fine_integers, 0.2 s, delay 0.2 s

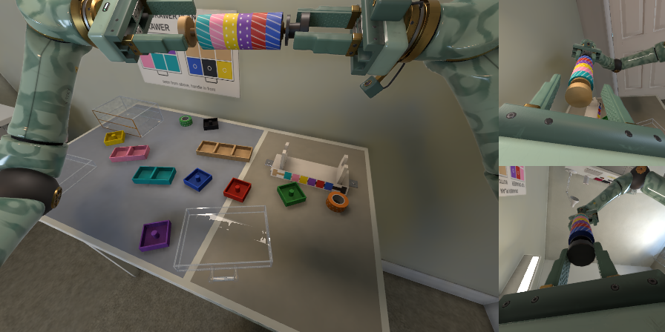R 587 -19 339, 3 100 1, -90 3 -44, 38. L 591 164 341, 4 -100 1, -88 -4 -46, 67. Base. Head 8 45. Camera 247 11 389, 70 10 -70, 14 -99 0
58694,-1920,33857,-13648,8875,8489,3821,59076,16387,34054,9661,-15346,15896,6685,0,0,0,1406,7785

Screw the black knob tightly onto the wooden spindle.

58661,-1842,33838,-15475,1847,1410,2954,59074,16345,34060,14035,-8290,8931,6685,2,1,3,1406,7785
